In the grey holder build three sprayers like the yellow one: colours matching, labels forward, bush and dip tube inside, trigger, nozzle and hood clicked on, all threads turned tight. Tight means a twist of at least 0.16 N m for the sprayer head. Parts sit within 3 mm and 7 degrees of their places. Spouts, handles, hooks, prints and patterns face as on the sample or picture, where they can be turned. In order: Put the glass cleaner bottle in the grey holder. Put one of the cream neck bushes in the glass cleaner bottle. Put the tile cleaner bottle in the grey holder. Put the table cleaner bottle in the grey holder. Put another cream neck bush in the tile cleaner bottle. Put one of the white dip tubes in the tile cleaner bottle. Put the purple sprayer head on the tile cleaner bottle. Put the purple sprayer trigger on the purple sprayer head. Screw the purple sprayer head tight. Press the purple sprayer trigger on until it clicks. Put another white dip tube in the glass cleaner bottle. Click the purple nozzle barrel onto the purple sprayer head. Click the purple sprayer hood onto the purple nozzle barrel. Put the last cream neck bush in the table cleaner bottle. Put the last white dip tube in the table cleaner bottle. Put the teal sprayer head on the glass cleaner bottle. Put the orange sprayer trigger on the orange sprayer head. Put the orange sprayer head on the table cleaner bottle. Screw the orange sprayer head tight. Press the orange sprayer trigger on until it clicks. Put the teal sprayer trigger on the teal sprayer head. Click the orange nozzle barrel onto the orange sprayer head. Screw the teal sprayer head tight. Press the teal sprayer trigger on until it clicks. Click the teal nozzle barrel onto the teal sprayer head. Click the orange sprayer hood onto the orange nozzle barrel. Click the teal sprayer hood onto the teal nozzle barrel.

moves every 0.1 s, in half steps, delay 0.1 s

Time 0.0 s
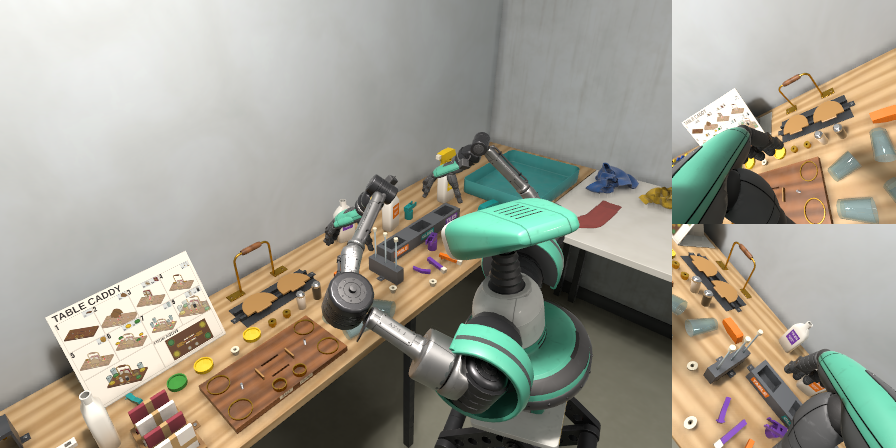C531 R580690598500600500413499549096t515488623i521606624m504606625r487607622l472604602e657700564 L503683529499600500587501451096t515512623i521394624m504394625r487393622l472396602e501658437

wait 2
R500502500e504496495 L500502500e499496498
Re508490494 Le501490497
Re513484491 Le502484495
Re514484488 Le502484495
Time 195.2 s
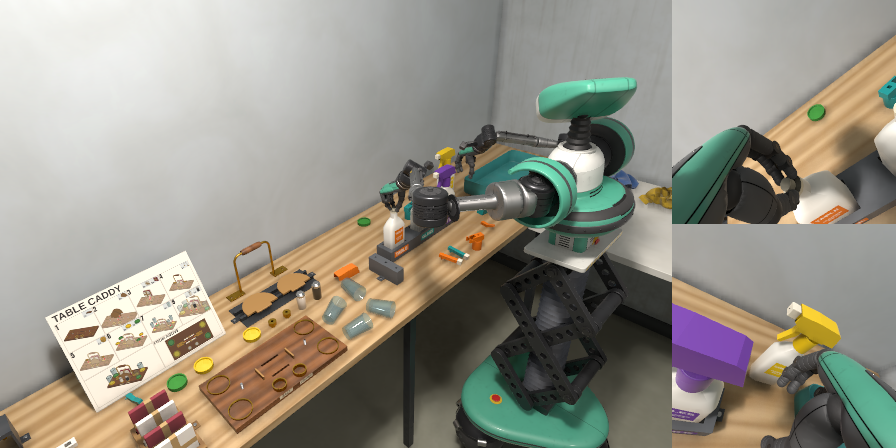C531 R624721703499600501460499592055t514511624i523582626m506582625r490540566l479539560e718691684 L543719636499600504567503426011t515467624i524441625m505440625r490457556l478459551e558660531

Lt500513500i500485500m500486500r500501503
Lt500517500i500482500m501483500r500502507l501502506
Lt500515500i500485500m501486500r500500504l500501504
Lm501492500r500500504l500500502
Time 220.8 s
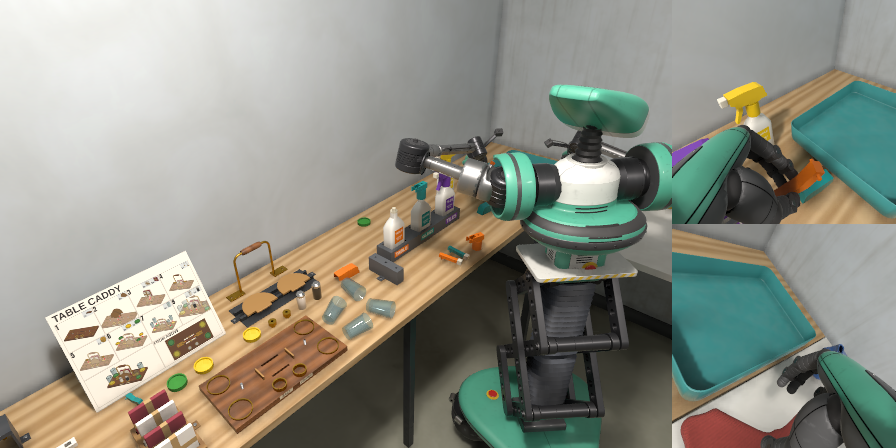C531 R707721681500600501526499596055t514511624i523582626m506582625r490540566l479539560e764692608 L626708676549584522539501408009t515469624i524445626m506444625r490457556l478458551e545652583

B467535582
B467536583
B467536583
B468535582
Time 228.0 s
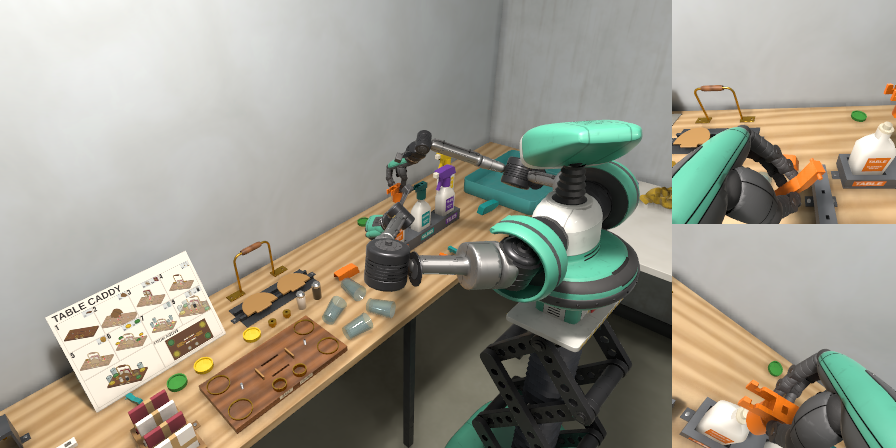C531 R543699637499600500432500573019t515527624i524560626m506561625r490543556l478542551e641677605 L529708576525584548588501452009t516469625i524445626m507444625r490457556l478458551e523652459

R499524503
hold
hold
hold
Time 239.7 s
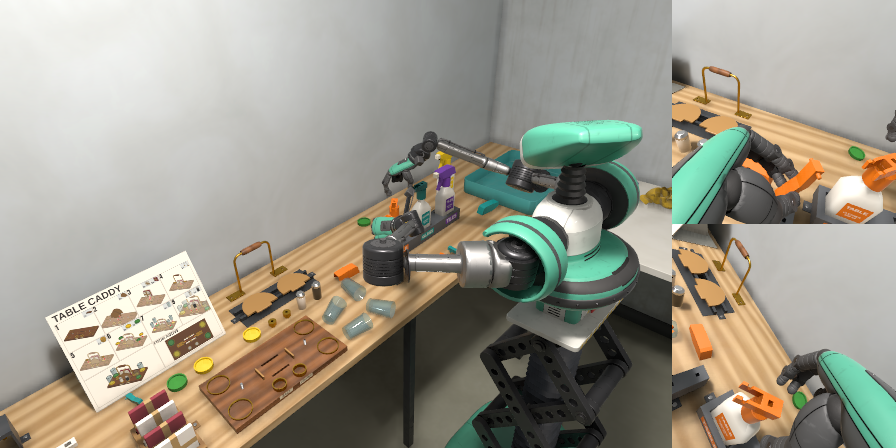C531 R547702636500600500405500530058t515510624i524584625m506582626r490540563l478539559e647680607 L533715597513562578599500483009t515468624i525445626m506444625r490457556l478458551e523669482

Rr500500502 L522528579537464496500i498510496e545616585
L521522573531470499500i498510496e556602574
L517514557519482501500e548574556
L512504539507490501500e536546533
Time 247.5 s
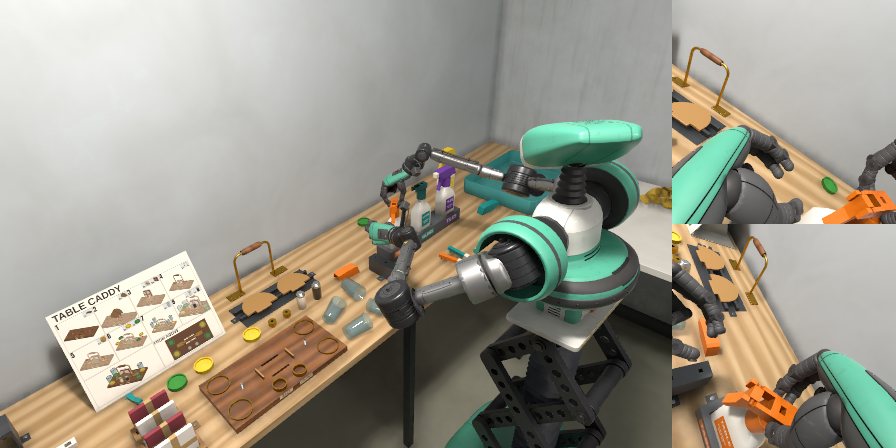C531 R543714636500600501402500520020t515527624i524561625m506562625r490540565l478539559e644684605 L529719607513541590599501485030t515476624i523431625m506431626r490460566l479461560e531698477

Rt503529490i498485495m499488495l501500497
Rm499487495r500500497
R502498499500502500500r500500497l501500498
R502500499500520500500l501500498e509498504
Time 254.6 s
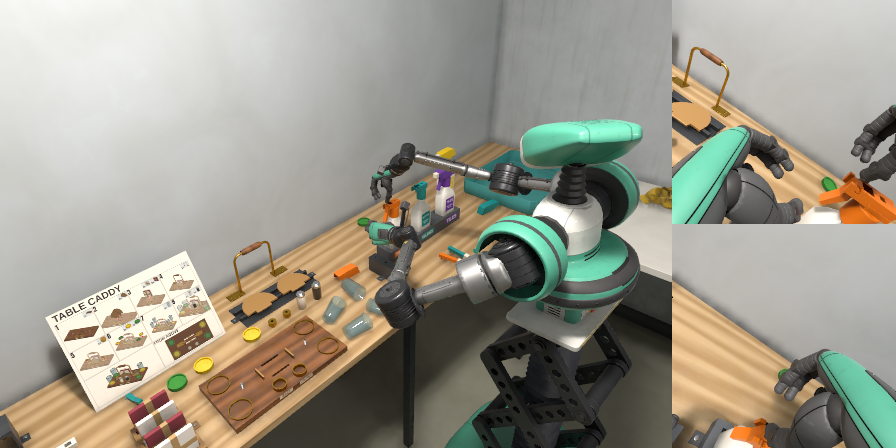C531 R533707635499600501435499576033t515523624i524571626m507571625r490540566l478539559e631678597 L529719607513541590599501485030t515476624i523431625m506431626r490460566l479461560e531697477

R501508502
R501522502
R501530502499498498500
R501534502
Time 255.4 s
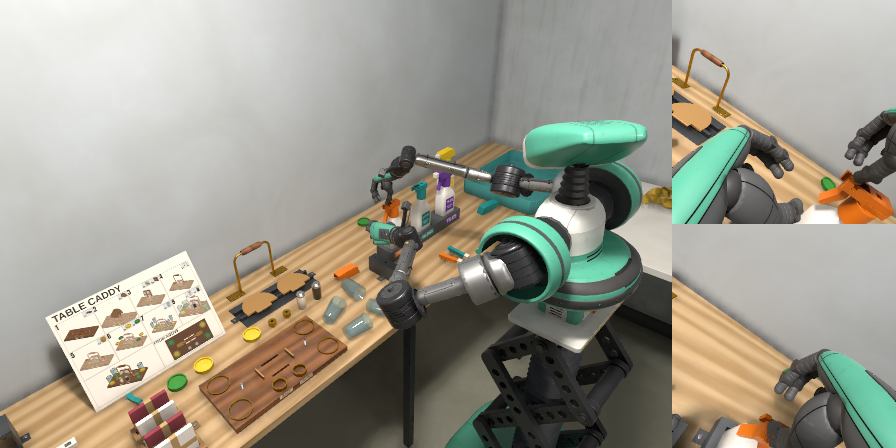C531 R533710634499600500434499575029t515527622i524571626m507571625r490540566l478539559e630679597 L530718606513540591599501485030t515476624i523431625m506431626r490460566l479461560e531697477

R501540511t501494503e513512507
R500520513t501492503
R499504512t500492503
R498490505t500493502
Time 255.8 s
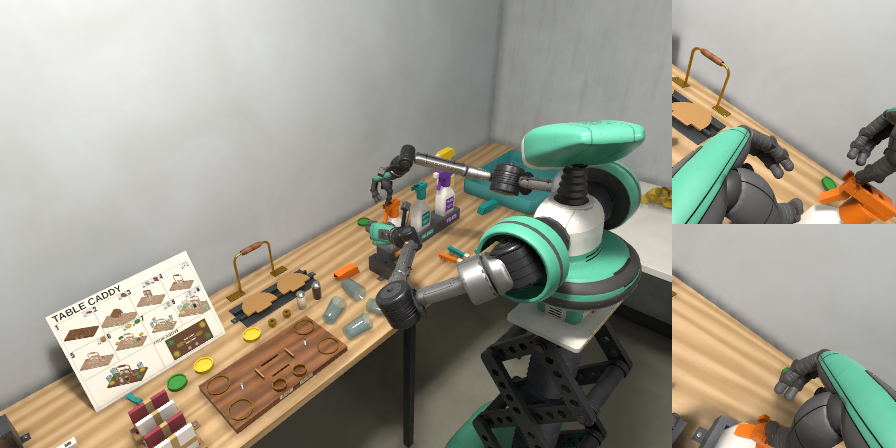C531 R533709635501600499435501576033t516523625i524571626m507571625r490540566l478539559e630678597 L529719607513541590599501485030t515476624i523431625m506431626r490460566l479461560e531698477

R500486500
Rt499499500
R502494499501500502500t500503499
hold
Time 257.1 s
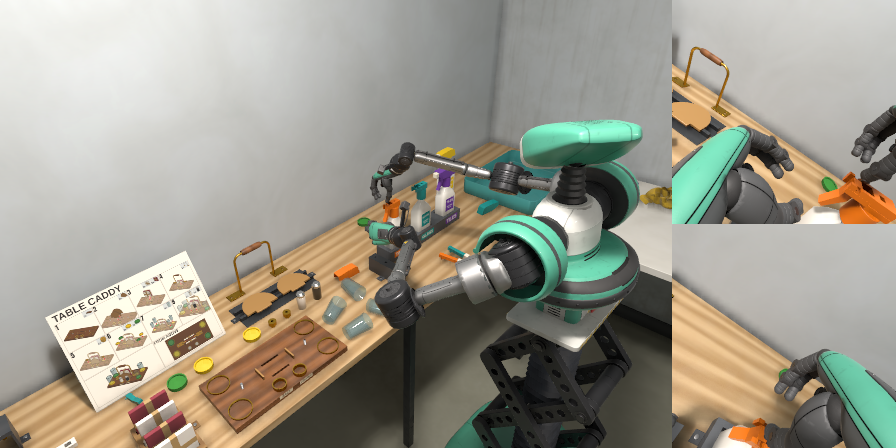C531 R533707635500600500435500576033t515523625i524571626m507571625r490540566l478539559e631678598 L529719607513541590599501485030t515476624i523431625m506431626r490460566l479461560e531698477

R523474479502484499500t500494500i500506500m500506500
R544468460502468499500
R565474440502454499500
R579486428501444497500
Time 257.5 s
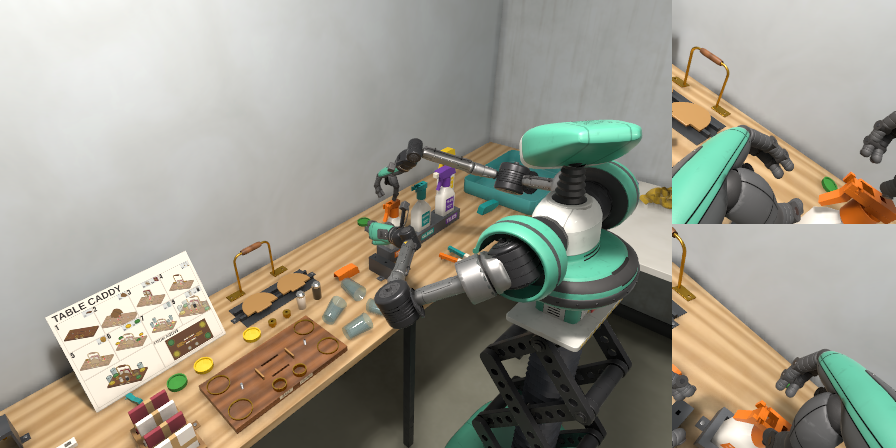C531 R541702628500600502420499561045t515517625i524577626m507577625r490540566l478539559e641682604 L529719607513541590599501485030t515476624i523431625m506431626r490460566l479461560e531698477

R584502423503440496500e591532530
R579530428503440496500
R571560434501444497500
R564582441501448497500
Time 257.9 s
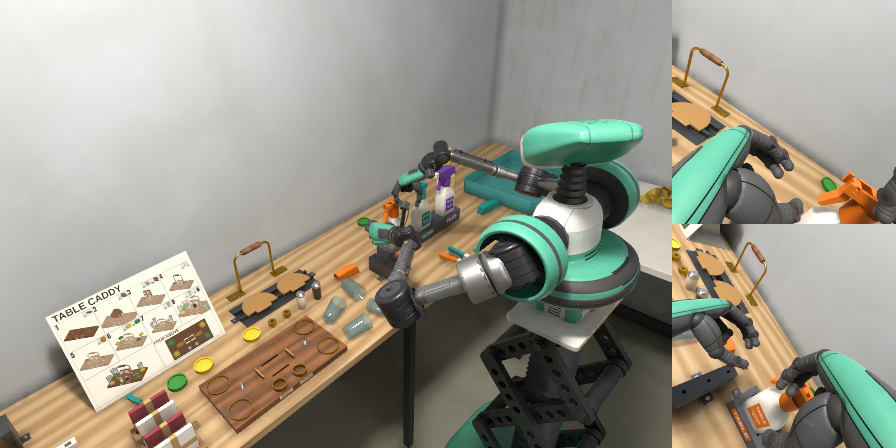C531 R558707613500600505403499523045t515517625i524577626m507577625r490540566l478539559e660690608 L529719607513541590599501485030t515476624i523431625m506431626r490460566l479461560e531697477

R558588446502452499500
R552586449500456500500
R546578455500460500500
R535560468500470500500
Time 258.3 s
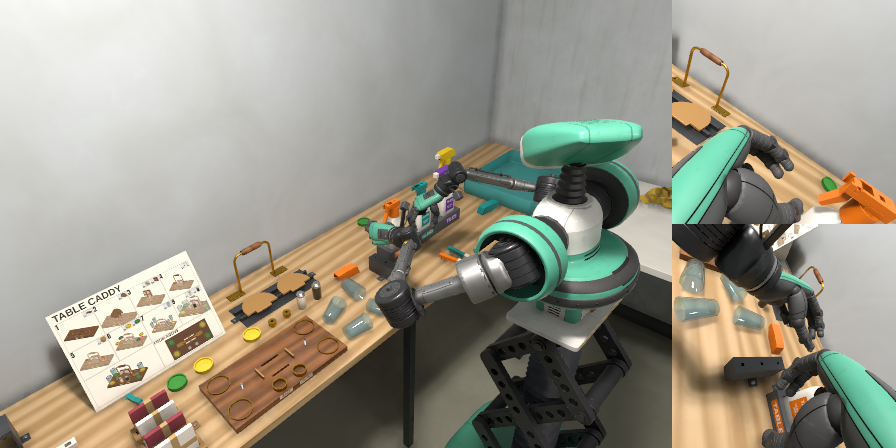C531 R569725603499600507400499491045t515517625i524577626m507577625r490540566l478539559e674698607 L529719607513541590599501485030t515476624i523431625m506431626r490460566l479461560e531697477

R523540479499480498500
R512520489499490498500
R504508495500496500500
hold
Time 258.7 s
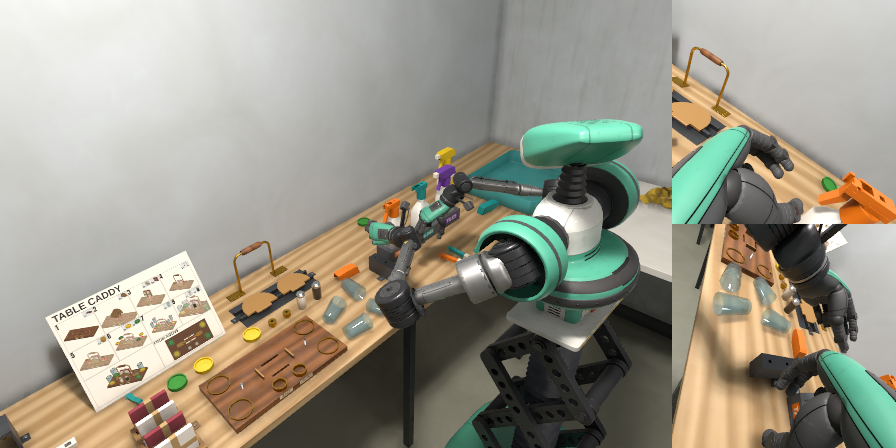C531 R572731600498600507402500481045t515517625i524577626m507577625r490540566l478539559e678699606 L529719607513541590599501485030t515476624i523431625m506431626r490460566l479461560e531697477

hold
hold
B500503498
B499508496
B498514493
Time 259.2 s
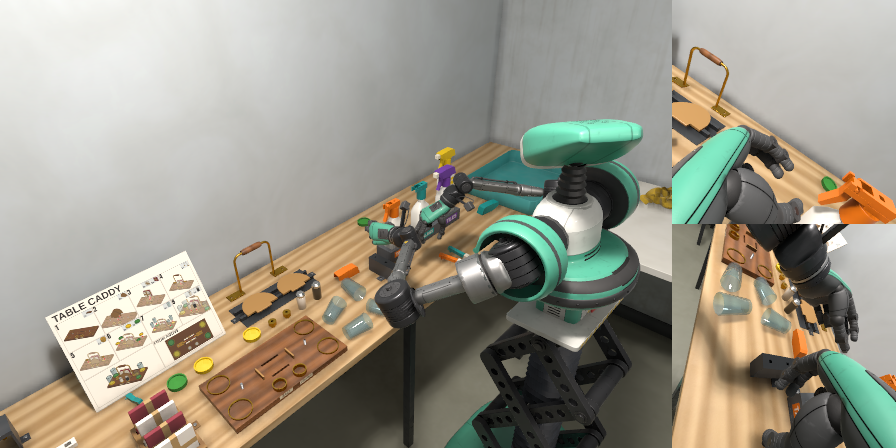C531 R571731599498600507402499482045t515517625i524577626m507577625r490540566l478539559e678699605 L529719607514541590599501485030t515476624i523431625m506431626r490460566l479461560e530697477

B497519490
B496525486
B496530483
R499498498 B495535480
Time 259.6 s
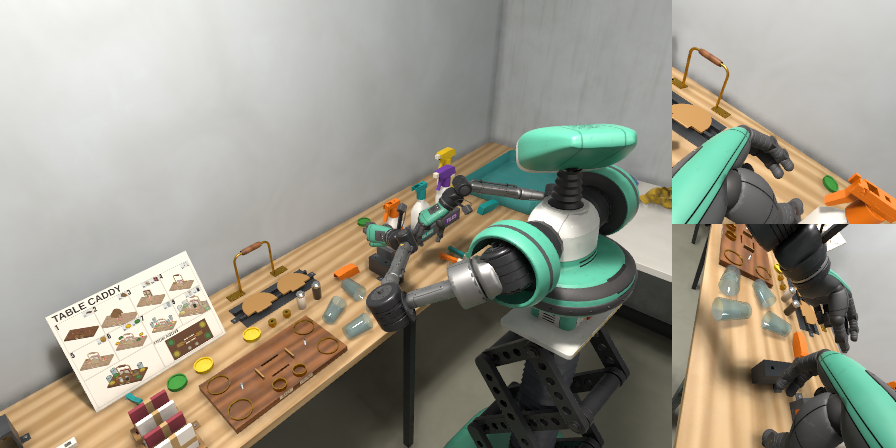C531 R569731594498600507401499485045t515517625i524577626m507577625r490540566l478539559e675699595 L526719603517541590598501481030t515476624i523431625m506431626r490460566l479461560e523697473

B495539478
B494544476
B494548474
B493551472
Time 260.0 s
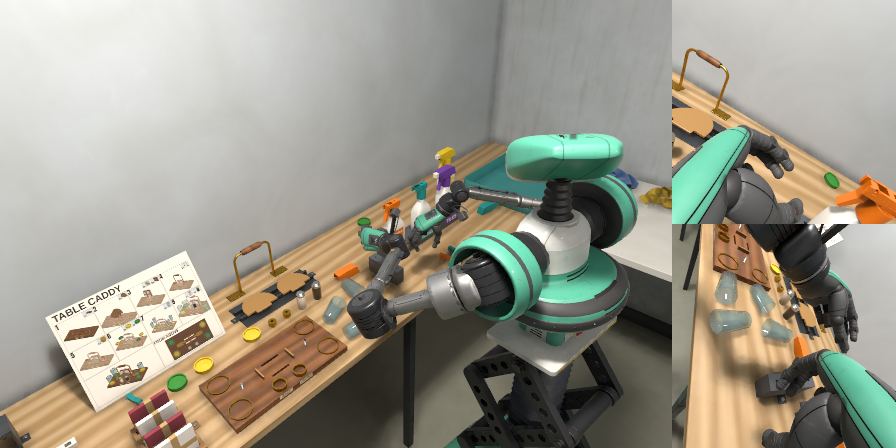C531 R564731585499600507400499492045t515517625i524577626m507577625r490540566l478539559e670699579 L522719597523541588597501474030t515476624i523431625m506431626r490460566l479461560e509697468

B493554470
B493556469
B493558468
B493560467
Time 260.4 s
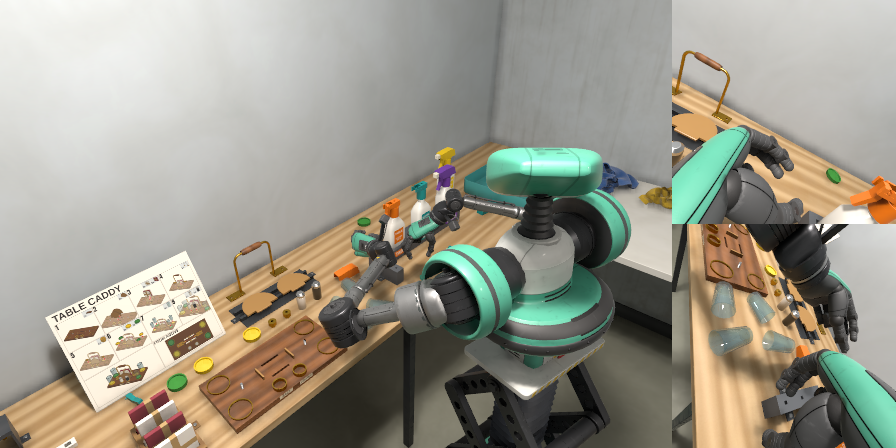C531 R556730574500600507400499501045t515517625i524577626m507577625r490540566l478539559e661699558 L516719589531541586594501466030t515476624i523431625m506431626r490460566l479461560e491697462

B493561466
B493561466
B492561467
B492560467
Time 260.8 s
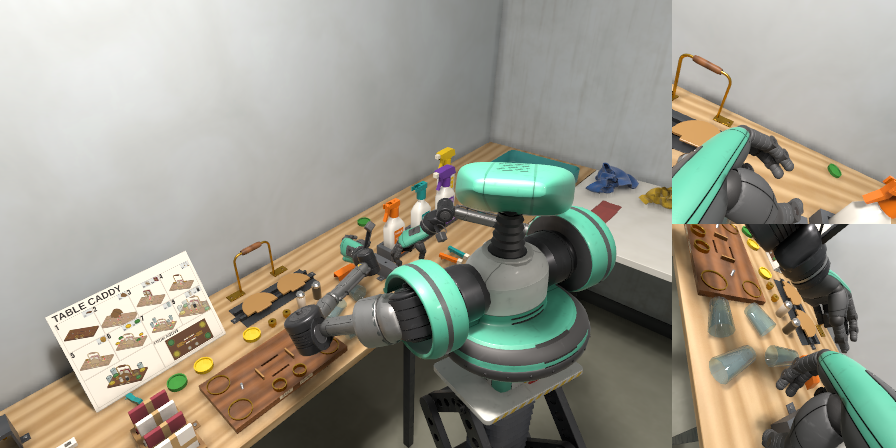C531 R546731562500600507401500511045t515517625i524577626m507577625r490540566l478539559e650699536 L508719582539541582590501457030t515476624i523431625m506431626r490460566l479461560e471697457

B493558467
B493556468
B493554470
B493552472
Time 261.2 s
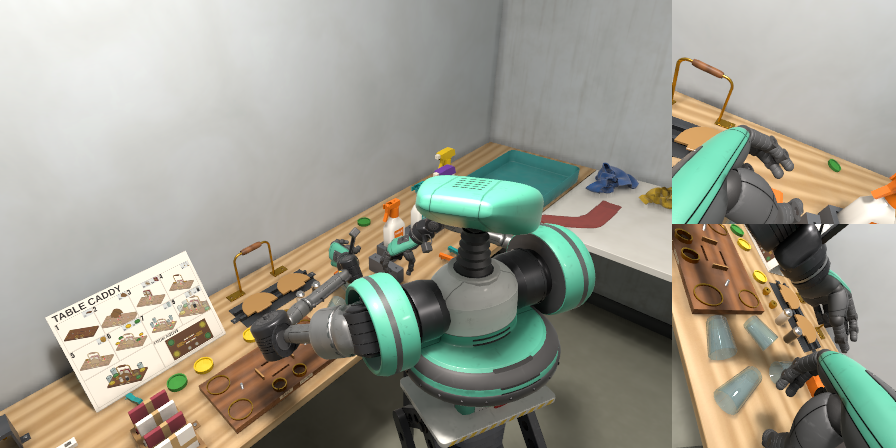C531 R537731552501600507402500521045t515517625i524577626m507577625r490540566l478539559e637699517 L500719576547541578586501448030t515476624i523431625m506431626r490460566l479461560e452697455

B494548474
B494544476
B495540478
B495535480
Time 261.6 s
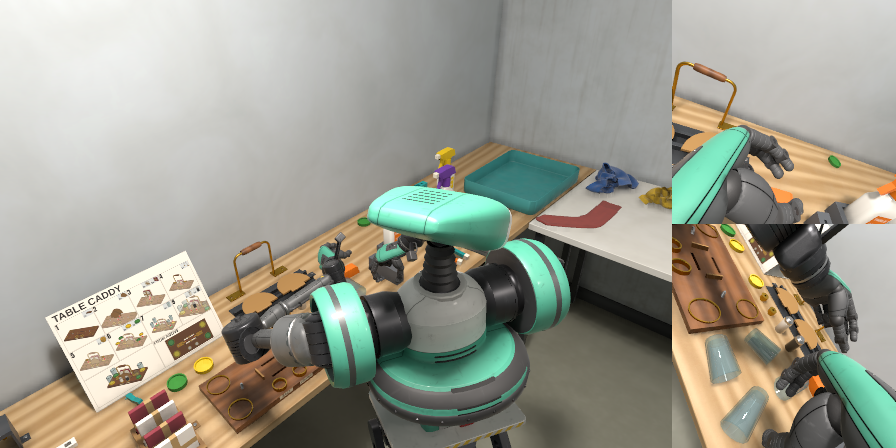C531 R528730545502600507404500528045t515517625i524577626m507577625r490540566l478539559e626699502 L493719571553541575582501442030t515476624i523431625m506431626r490460566l479461560e436697454

B496530483
B496525486
B497520489
B498514492
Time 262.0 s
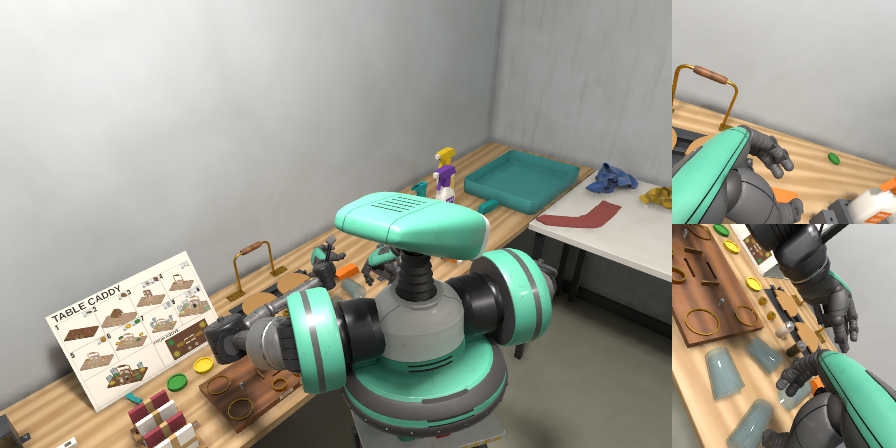C531 R523730541502600507405500532045t515517625i524577626m507577625r490540566l478539559e619699494 L489719569556541572579501439030t515476624i523431625m506431626r490460566l479461560e427697455

B499508496
hold
hold
R494500485 L486498487497494504500t500501500i500499500m501499500
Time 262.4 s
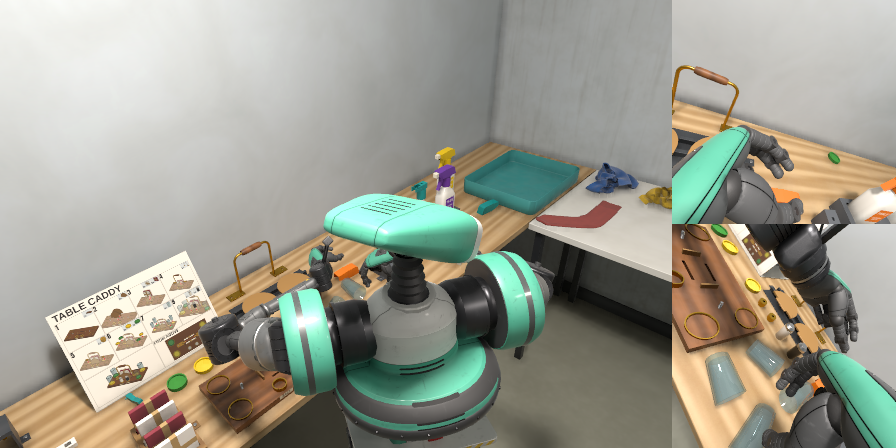C531 R522731541502600507405500532045t515517625i524577626m507577625r490540566l478539559e618699493 L488719568556541572579501438030t515476624i523431625m506431626r490460566l479461560e426697455

R481502469 L462498471492486506500t500506500i500493500m501493500
R467502452 L434496454486478508500t500507500m500493500
R464502445 L418496440482472509500i500494500e462476464
R469502451 L408496434481468510500e459470461
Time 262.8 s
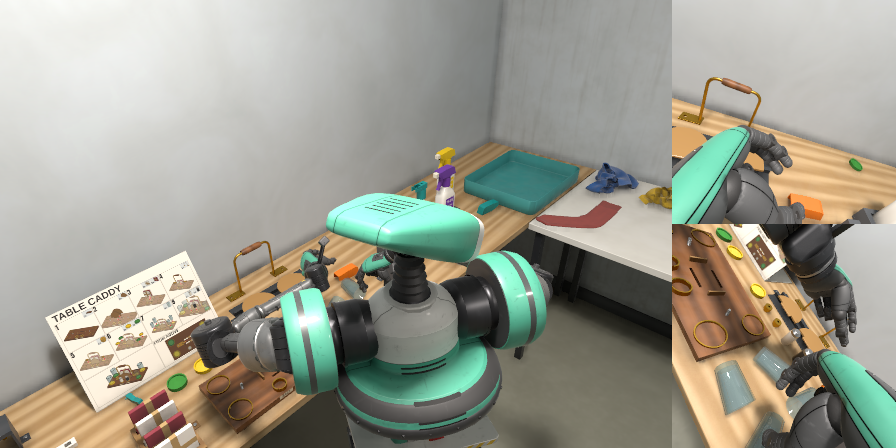C531 R517731532502600507405500532045t515517625i524577626m507577625r490540566l478539559e616701493 L476719560543550575587500450043t515482624i523424625m506424626r490460566l479461560e420695449

R481502465 L404496431479466511500e462470459
R491500482 L401498430476466511500e466472457
L401496430475466509500e468470458
R499500498 L401498430474466507500e474472460
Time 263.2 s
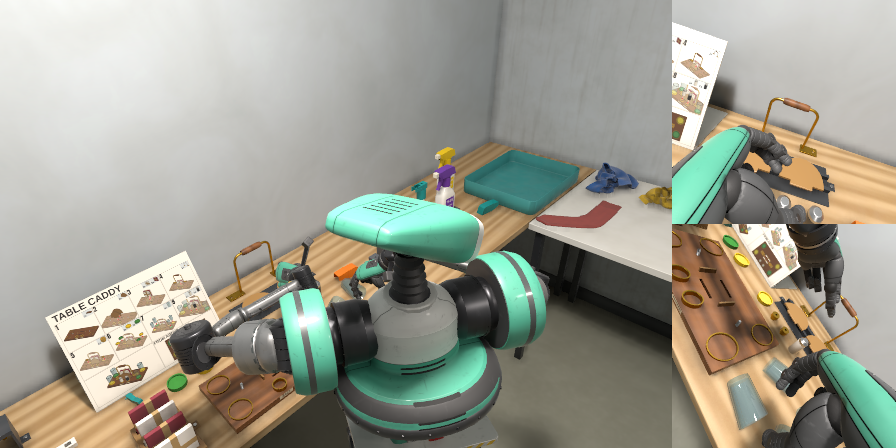C531 R514731527502600507405500533045t515517625i524577626m507577625r490540566l478539559e614702493 L455719545521564574596500473044t515483624i524423625m506424626r490460566l479461560e412688440

L401496433474464507500e475468461
L400498431475464504500
L400500431474464503500
L400506431473466501500
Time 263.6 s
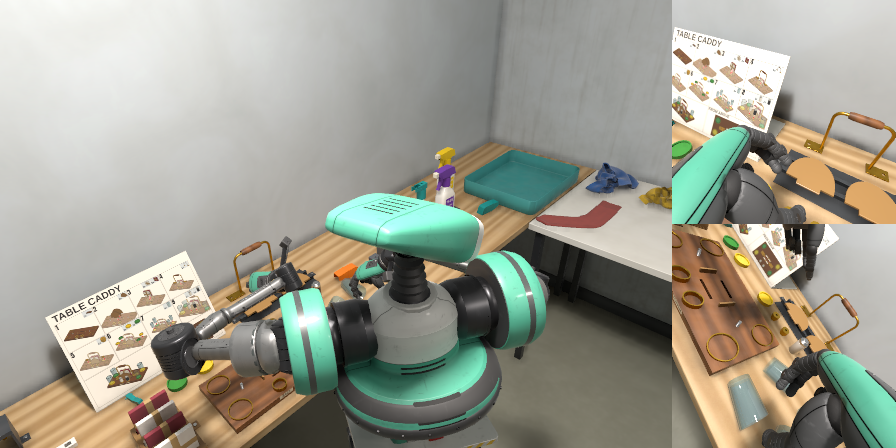C531 R514731527502600507405500532045t515517625i524577626m507577625r490540566l478539559e614702493 L433720530501577564600500498044t515483624i523423625m506424626r490460566l479461560e408682431

L399510434474466498500
L399518434474464498500
L400526436475464495500
L402532437477466494500
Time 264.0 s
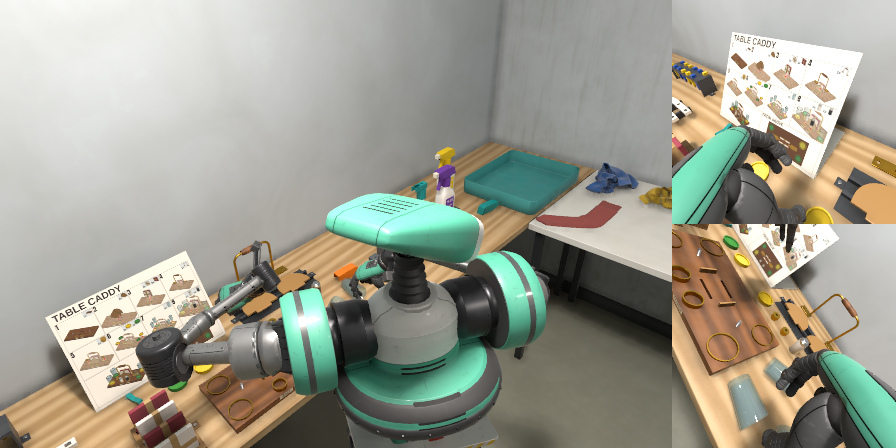C531 R514731527502600507405500532045t515517625i524577626m507577625r490540566l478539559e614702493 L412724515489587548597500523044t515483624i523423625m506424626r490460566l479461560e405677422

L403536438477468494500
L403542438476468493500
L403544438477466492500
L405546437478466489500
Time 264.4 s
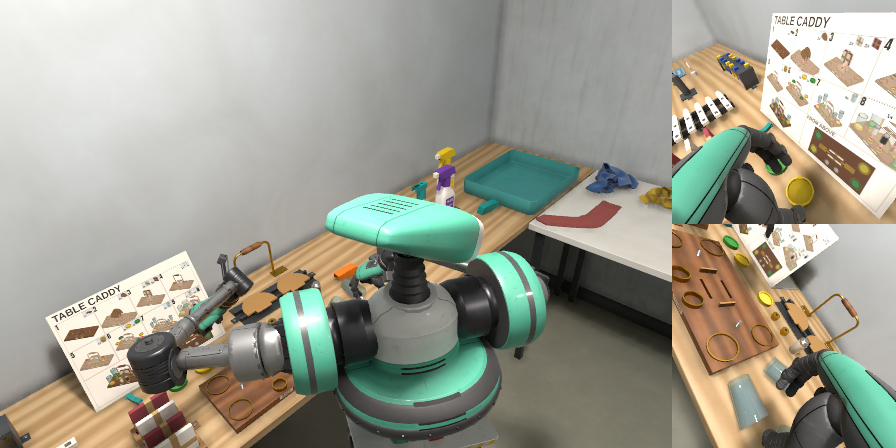C531 R514731527502600507405500533045t515517625i524577626m507577625r490540566l478539559e614702493 L388734499485595527587500548044t515483624i524423625m506424626r490460566l479461560e404674417

L406546439480468488500
L404548440480468488500e499494498
L403548438482468487500e500502509
L402544439483468484500
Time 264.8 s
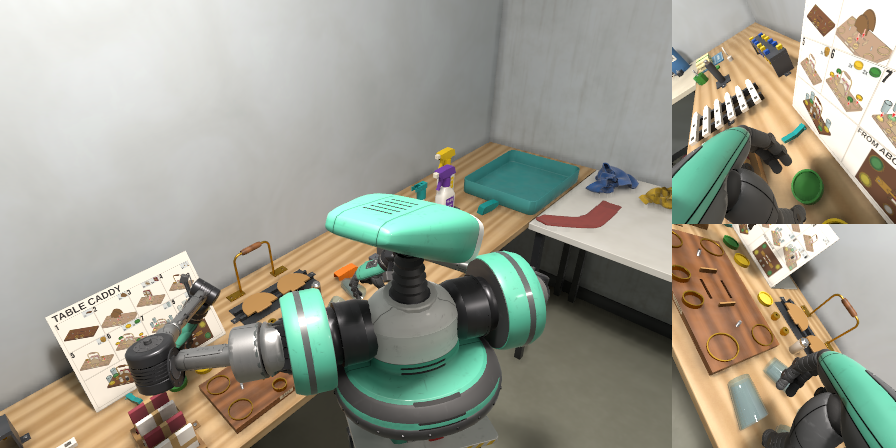C531 R514731527502600507405500533045t515517625i524577626m507577625r490540566l478539559e614702493 L371743488490599513576499565044t515483624i524423625m506424626r490460566l479461560e404674416

L403546438483468484500
L408544443485470485500
L417542447486472487500
L436530457490478490500
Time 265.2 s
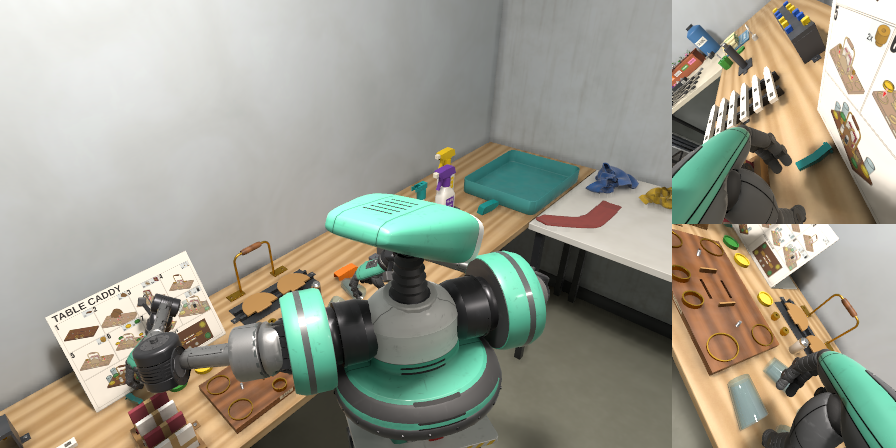C531 R514731527502600507405500533045t515517625i524577626m507577625r490540566l478539559e614702493 L352753475501600501559499580044t515483624i524423625m506424626r490460566l479461560e405679423

L457520471494486492500
L479510486
L494502497498498501500
hold
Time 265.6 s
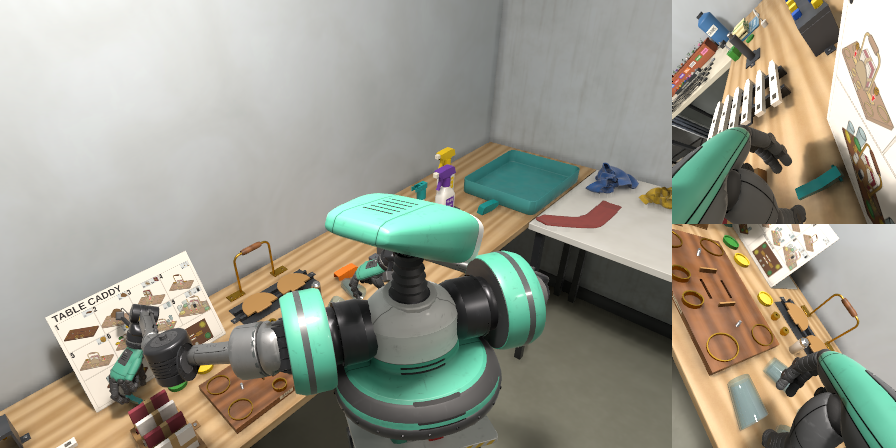C531 R514731527502600507405500533045t515517625i524577626m507577625r490540566l478539559e614702493 L346756471505600498554499584044t515483624i524423625m506424626r490460566l479461560e407682428

R500500500
hold
hold
L496514502t500494500i500504500m500506500
L493530504500502500500
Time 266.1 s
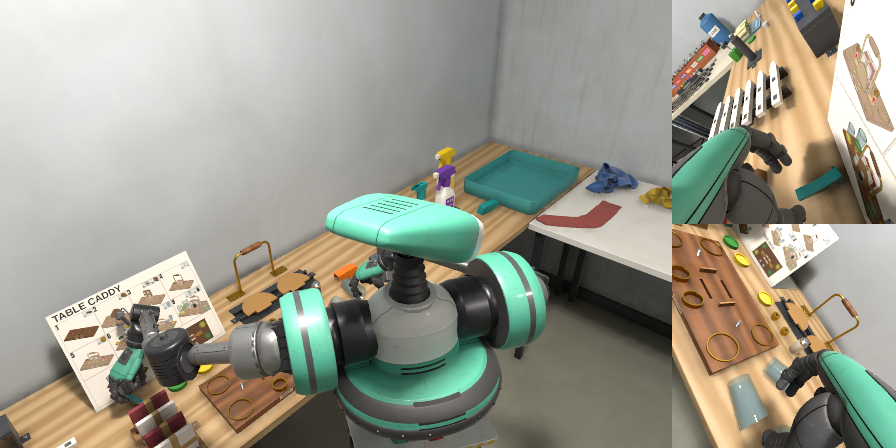C531 R514731527502600507405500532045t515517625i524577626m507577625r490540566l478539559e614702493 L346756471505600497554500584044t515483624i524423625m506424626r490460566l479461560e407683428

L496540505i500505500m500506500
L496540502t500495500i500504500m500506500
L498534501i500504500m500506500
L500528500t499496500i500504500m500506500
